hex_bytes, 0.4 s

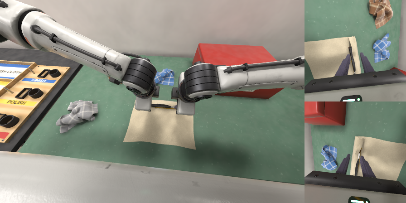R 115 389 278, 5 89 45, -11 45 -89, 41. L -16 390 293, 4 90 44, 10 -44 89, 41. Base. Head 6 54. Camera 1268, 0 81 58, 100 0 0

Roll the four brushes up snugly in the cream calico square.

7FF76182D5578007FF9F580089C829AAE7E67F89F8800800800800800
